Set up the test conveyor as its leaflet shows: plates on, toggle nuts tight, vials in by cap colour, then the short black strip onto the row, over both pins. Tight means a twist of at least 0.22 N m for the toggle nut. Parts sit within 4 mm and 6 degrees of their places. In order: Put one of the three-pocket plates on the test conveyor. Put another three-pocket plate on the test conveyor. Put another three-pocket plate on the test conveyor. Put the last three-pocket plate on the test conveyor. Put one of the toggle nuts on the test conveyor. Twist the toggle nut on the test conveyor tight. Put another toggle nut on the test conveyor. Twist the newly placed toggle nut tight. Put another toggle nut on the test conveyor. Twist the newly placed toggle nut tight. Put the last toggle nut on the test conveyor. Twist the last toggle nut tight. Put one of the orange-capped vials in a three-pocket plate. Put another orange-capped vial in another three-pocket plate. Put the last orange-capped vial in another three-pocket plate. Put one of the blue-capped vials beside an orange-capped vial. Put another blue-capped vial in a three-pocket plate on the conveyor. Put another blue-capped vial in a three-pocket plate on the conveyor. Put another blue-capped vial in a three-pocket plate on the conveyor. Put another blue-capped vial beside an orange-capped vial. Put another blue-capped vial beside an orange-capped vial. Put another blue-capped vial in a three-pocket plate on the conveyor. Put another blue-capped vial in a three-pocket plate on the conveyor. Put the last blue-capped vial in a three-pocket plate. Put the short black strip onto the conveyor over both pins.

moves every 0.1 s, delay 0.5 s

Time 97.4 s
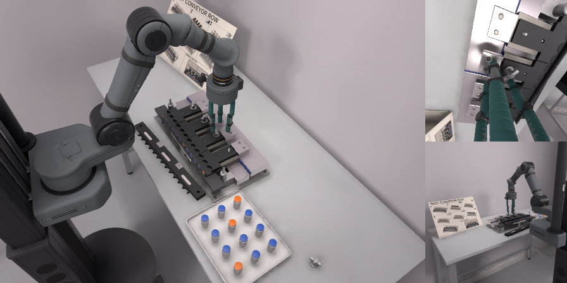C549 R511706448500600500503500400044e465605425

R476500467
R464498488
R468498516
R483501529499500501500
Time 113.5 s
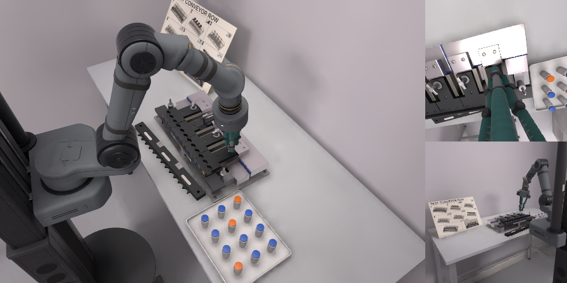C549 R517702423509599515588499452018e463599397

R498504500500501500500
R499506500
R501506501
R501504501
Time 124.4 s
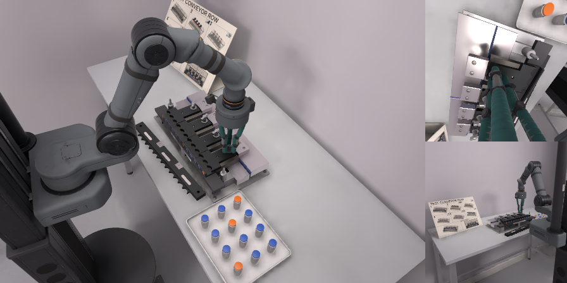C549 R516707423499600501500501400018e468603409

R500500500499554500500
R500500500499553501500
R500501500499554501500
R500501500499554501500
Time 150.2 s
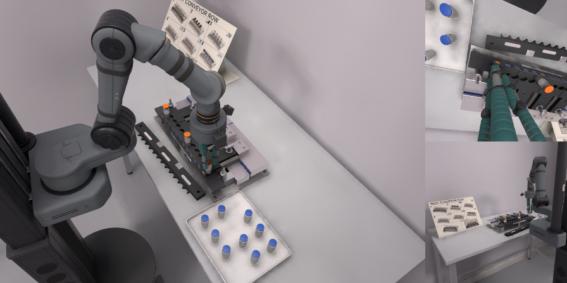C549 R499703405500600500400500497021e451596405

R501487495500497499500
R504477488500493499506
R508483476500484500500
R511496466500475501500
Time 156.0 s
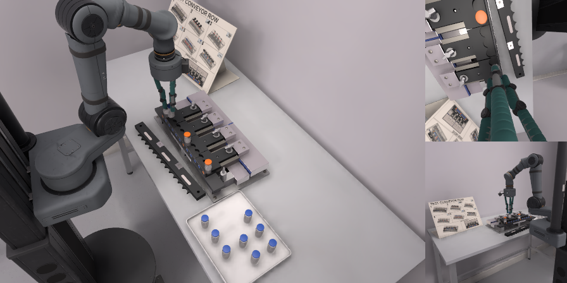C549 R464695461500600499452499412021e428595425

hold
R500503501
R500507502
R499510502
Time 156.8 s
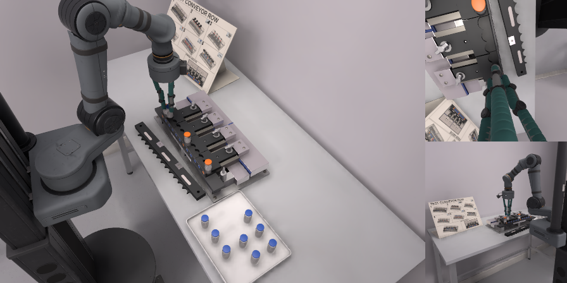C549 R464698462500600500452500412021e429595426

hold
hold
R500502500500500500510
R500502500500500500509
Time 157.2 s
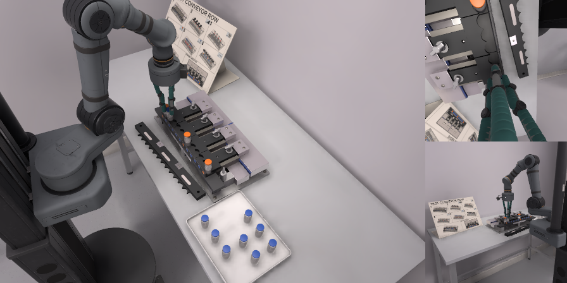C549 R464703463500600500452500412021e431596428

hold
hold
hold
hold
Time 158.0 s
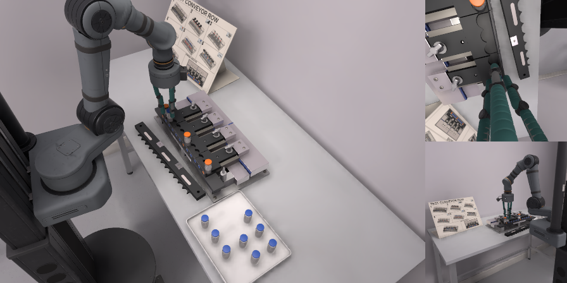C549 R463704463500600500452500412030e431596428

R522496438
R522501436
R521504437
R521505437
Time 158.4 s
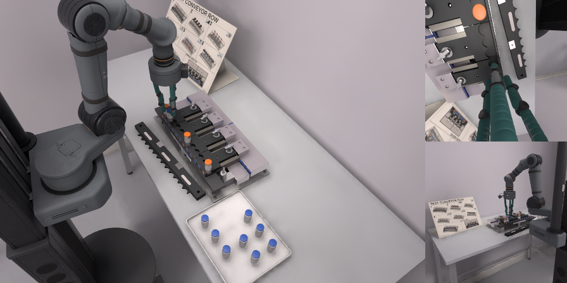C549 R466696454501600501452501412036e428595420

R521507437
R521508437
R521510437
R521512437
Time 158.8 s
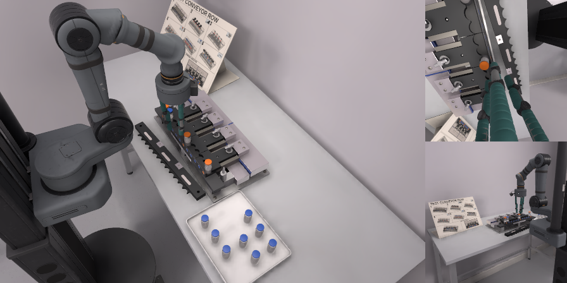C549 R475696428500600501452501412036e428595407

R521513438
R521515439
R519517444
R517519451
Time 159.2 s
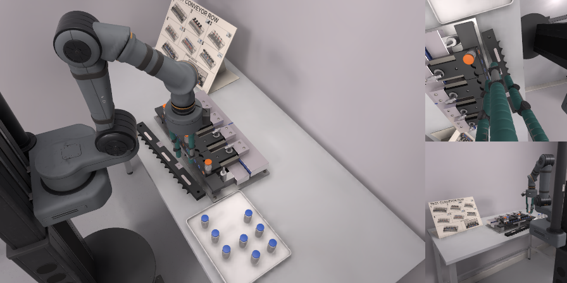C549 R484699402500600501452501412036e435595398

R513520463
R508519476
R504512488
hold
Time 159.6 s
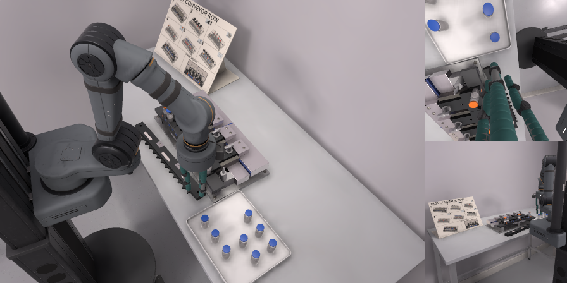C549 R493706376499600501452500412036e449595386

hold
hold
R501509501
R501516501
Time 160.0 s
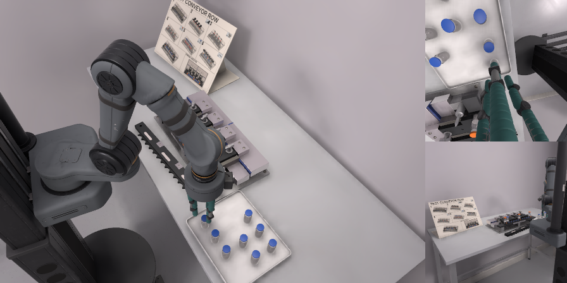C549 R496713365499600501452500412036e458597377

R500515500
R500509500
hold
hold
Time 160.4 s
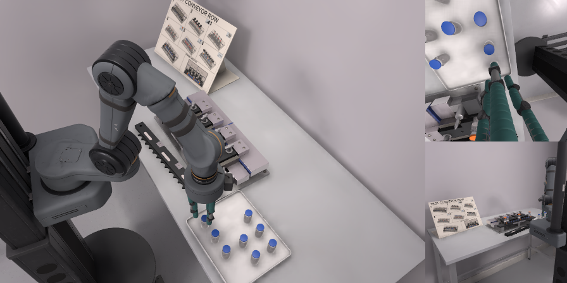C549 R497714365500600500452500412036e459598377

hold
R500500500500501500481
hold
R500500500500500500500
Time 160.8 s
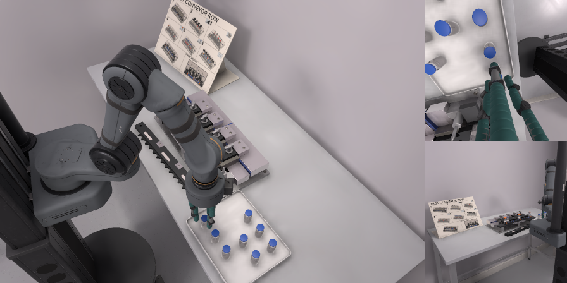C549 R497719365500600500452500412036e463599377

hold
hold
hold
hold
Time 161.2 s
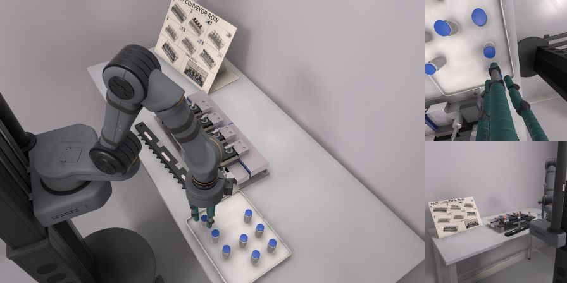C549 R497719365500600500452500413028e462599377

hold
R498483505
R496467513
R491459529
R487460544
R484466553
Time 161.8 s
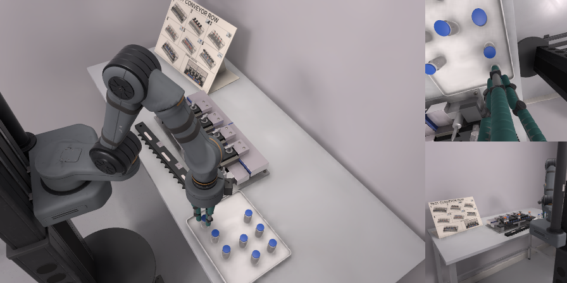C549 R497719365500600500452500412021e462599377

R482471557
R481475560
R480478562
R480482562
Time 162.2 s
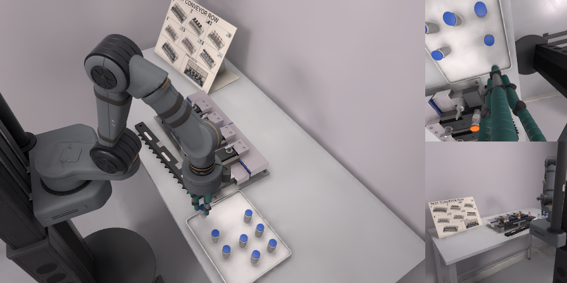C549 R494705373501600500452500412021e446595386

R480485563
R480488564
R480491563
R479496563
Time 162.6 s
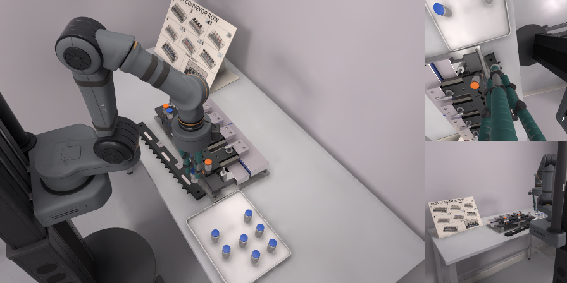C549 R486693397501600499452500412021e432595397

R480502562
R482510557
R484517550
R489523533
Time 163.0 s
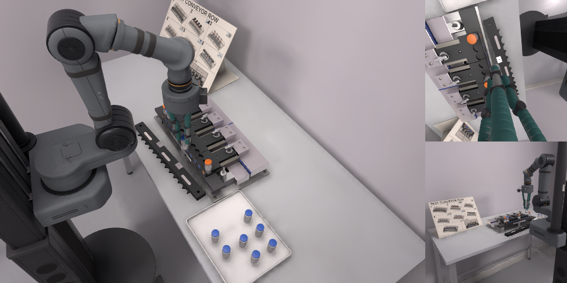C549 R478687424500600499452499412021e426595406

R494524518
R498516507
hold
hold
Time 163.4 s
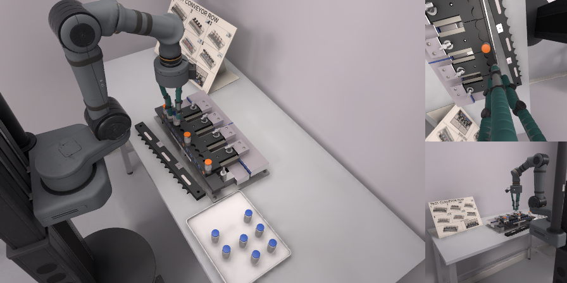C549 R470689449500600499452499412021e428595418

R500500499
R500501500
R499504502
R498506503
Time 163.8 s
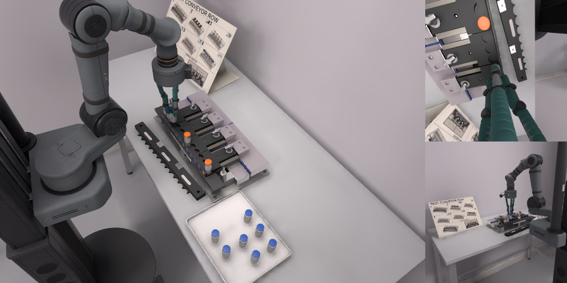C549 R468697456500600500452500412021e430595422

R498508502
R499509501
R500510500
R500510499
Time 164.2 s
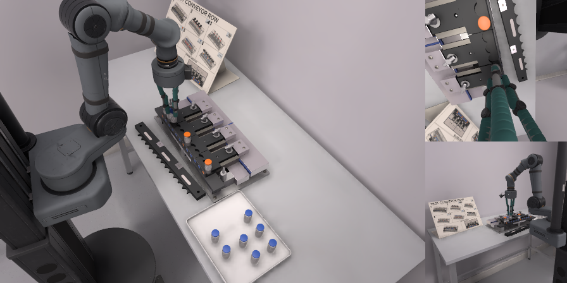C549 R468698456500600500452500412021e430595422

R500506500
hold
hold
R500501500500500500510
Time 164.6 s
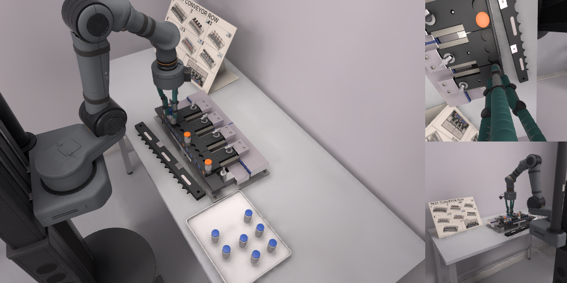C549 R467701457500600500452500412020e431595424

hold
hold
hold
R500500500
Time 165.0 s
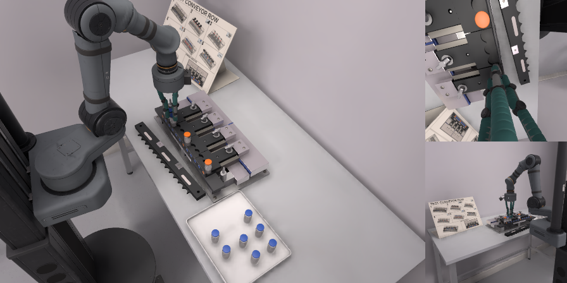C549 R467703457500600500452500412020e432595425

hold
hold
hold
R505488494
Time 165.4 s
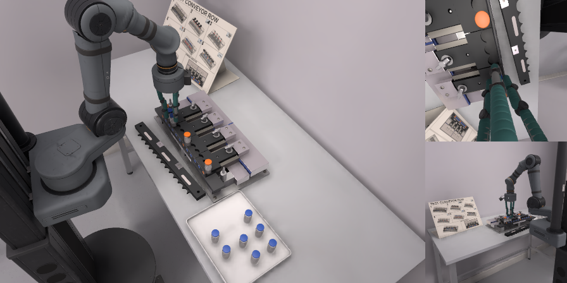C549 R467703457500600500452500412031e432595425

R511478485500500500505
R522479470
R531487457
R536493450
R537496449
R536499449
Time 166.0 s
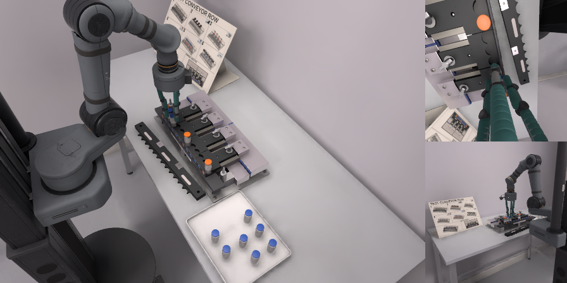C549 R469699454501600500452501412031e431595421

R536501449
R536502449
R536503450
R536505450
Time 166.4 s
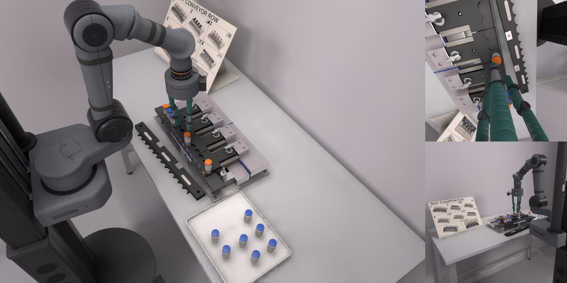C549 R483695434500600501452501412036e436595412

R535506450
R535508451
R535510451
R535513451
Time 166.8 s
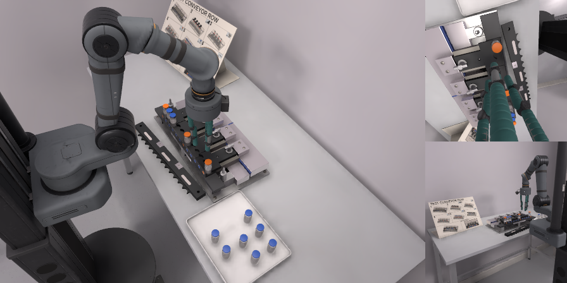C549 R499695413500600501452500412036e447595403

R534516452
R530520458
R525522465
R518524477
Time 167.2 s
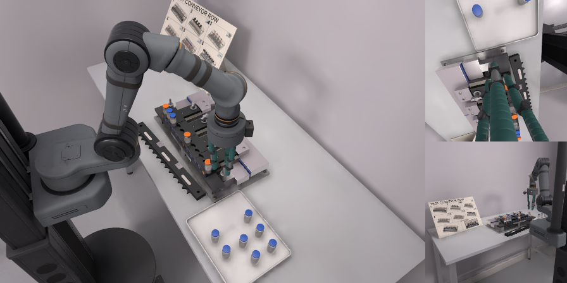C549 R514699392499600500452500412036e462599393

R511523487
R505514496
hold
hold
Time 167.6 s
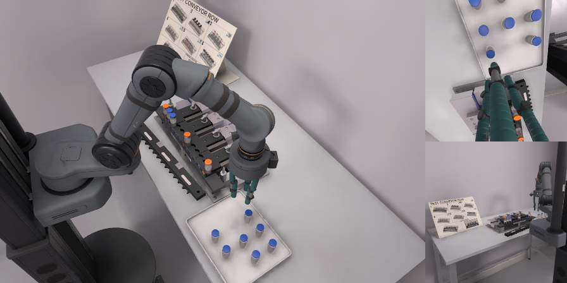C549 R526707373499600501452500412036e476606382

hold
R500508499
R500516499
R500515500
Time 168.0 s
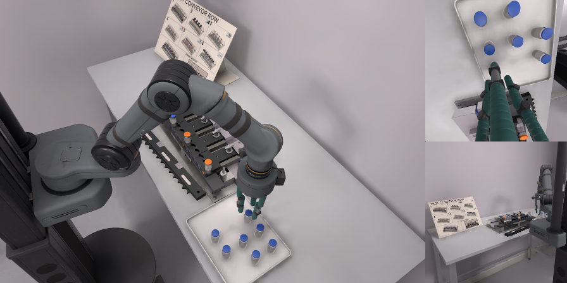C549 R529713370500600500452500412036e481609379

R500509500
R500504500
R500501500
hold
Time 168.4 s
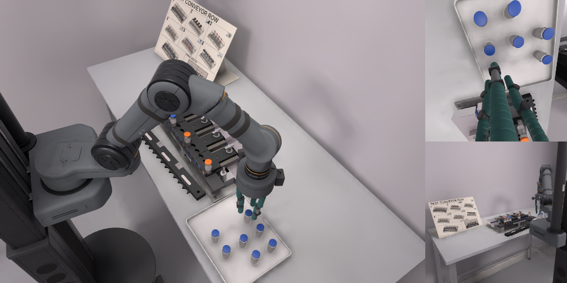C549 R529716369500600500452500412036e482610379

R500500500500499500481
hold
hold
hold
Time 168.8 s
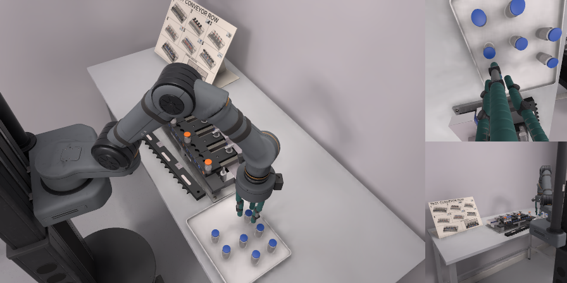C549 R529719369500600500452500412036e483611379

hold
hold
hold
hold
R499482502
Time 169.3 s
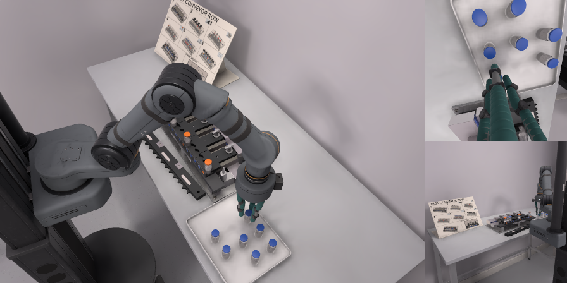C549 R529719369500600500453500412022e483611379

R496464506
R488454516
R481453526
R475456536
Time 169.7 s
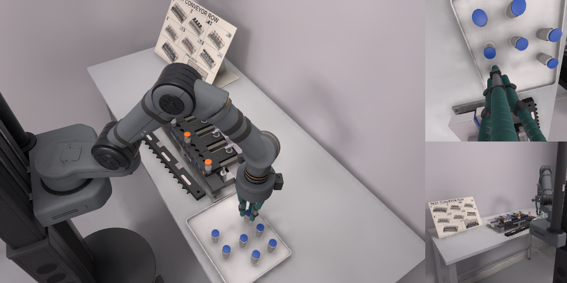C549 R529719369500600500453500412021e483611379

R469463543
R466471547
R464476550
R464482551
